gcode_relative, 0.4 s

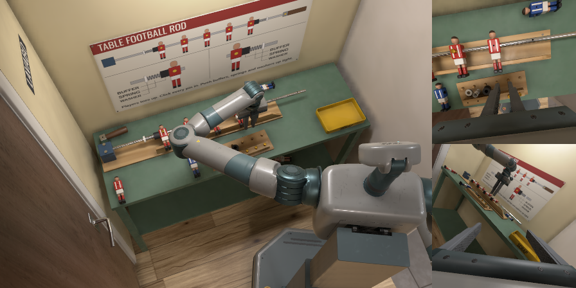R 344 -101 114, 60 79 -12, 73 -48 48, 128. L 494 375 123, 0 0 -100, 42 -91 0, 22. Base. Camera -482 414 1791, 46 5 -89, 10 -100 -1

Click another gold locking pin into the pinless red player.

T2 G91 G1 X-39.6 Y-25.3 Z-44.7
